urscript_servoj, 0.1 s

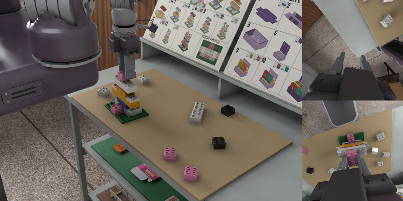R joints -39 39 32 90 0 19 -135, 357 53 147, 0 0 -100, 11 99 0, 30. L joints 32 15 72 72 0 20 -78, 341 364 131, 0 0 -100, -71 -70 0, 48. Torso joints 829. Base. Camera -222 -811 639, 53 68 -50, 79 -62 -1
servoj([-0.6821, 0.6761, 0.5637, 1.5686, 0.0057, 0.3351, -2.3511]) # right
rq_move(172) # right
servoj([0.5581, 0.2698, 1.2562, 1.2623, 0.0013, 0.3498, -1.3558]) # left
rq_move(124) # left
set_torso([0.829])
set_base([0.000, 0.000, 0.0000])

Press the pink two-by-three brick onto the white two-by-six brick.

servoj([-0.6826, 0.6764, 0.5636, 1.5685, 0.0044, 0.3355, -2.3496]) # right
rq_move(255) # right
servoj([0.5574, 0.2685, 1.2574, 1.2641, 0.0023, 0.3482, -1.3559]) # left
